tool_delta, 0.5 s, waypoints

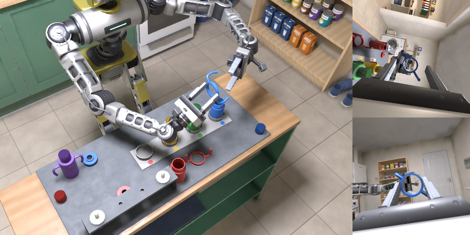R 153 888 811, 71 -46 54, 58 -7 -82, 57. L 230 888 872, -46 3 -89, -4 -100 -1, 76. Base. Camera 1185, 3 79 61, 100 -4 0

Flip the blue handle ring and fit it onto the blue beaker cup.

R451481512497450511490 L484474422566498501500 B500500500
